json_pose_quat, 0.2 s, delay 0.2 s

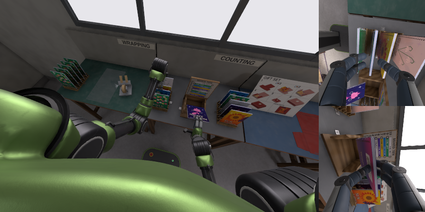R 413 -169 1009, 98 0 -21, 21 0 98, 0, tips 0 -9 143, 12 8 146, -12 8 147. L 596 132 1044, -12 -1 -99, 99 4 -12, 25, tips 0 22 146, 12 -21 147, -12 -20 146. Base. Camera 94 16 1693, 45 12 -88, 25 -97 0
{"right": {"position": [0.413, -0.169, 1.009], "rotation": [0.444, 0.549, 0.550, 0.446], "gripper": 0.000, "thumb": [0.000, -0.009, 0.143], "index": [0.012, 0.008, 0.146], "middle": [-0.012, 0.008, 0.147]}, "left": {"position": [0.596, 0.132, 1.044], "rotation": [0.042, -0.693, -0.718, 0.046], "gripper": 0.025, "thumb": [0.000, 0.022, 0.146], "index": [0.012, -0.021, 0.147], "middle": [-0.012, -0.020, 0.146]}, "base": [0.000, 0.000, 0.000]}

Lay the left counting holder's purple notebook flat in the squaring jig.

{"right": {"rotation": [0.445, 0.549, 0.550, 0.445], "thumb": [0.000, 0.015, 0.129], "index": [0.012, -0.017, 0.132], "middle": [-0.012, -0.018, 0.131]}, "left": {"position": [0.596, 0.132, 1.037], "rotation": [0.042, -0.693, -0.718, 0.044], "middle": [-0.012, -0.021, 0.146]}}
